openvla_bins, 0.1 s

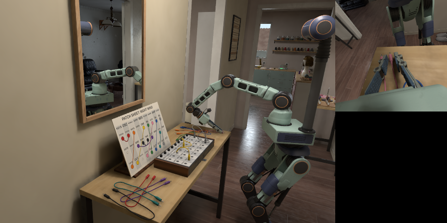R 399 144 1816, 79 62 3, -18 27 -95, 24. Base. Camera 1450, 3 -96 -28

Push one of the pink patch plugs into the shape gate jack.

128 130 128 128 128 128 44 128 128 128
